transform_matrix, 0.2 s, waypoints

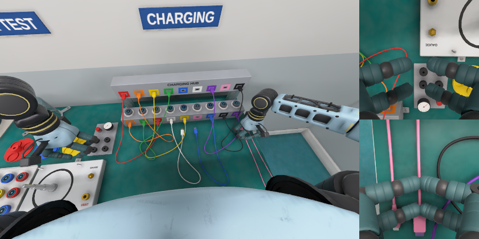R 334 -351 786, -25 -1 -97, -3 100 -1, 0, tips 19 -5 110, 19 6 110, -19 6 109, -19 -5 109. L 268 302 945, -20 0 -98, 0 100 0, 14, tips 19 15 109, 19 -15 109, -19 -15 109, -19 15 109. Base. Head -6 57. Camera 122 -7 1332, 53 -5 -84, -10 -100 0
right matrix: -0.968 -0.035 -0.249 0.334 -0.032 0.999 -0.015 -0.351 0.249 -0.006 -0.968 0.786; gripper: 0.000; thumb: 0.019 -0.005 0.110; index: 0.019 0.006 0.110; middle: -0.019 0.006 0.109; ring: -0.019 -0.005 0.109
left matrix: -0.979 0.000 -0.202 0.268 0.000 1.000 -0.002 0.302 0.202 -0.002 -0.979 0.945; gripper: 0.014; thumb: 0.019 0.015 0.109; index: 0.019 -0.015 0.109; middle: -0.019 -0.015 0.109; ring: -0.019 0.015 0.109
base: 0.000 0.000 0.000
head: -0.099 1.001

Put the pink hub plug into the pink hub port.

right matrix: -0.968 -0.035 -0.250 0.328 -0.032 0.999 -0.015 -0.351 0.250 -0.007 -0.968 0.810; thumb: 0.019 0.001 0.106; index: 0.019 -0.003 0.104; middle: -0.019 -0.001 0.103; ring: -0.019 0.002 0.103
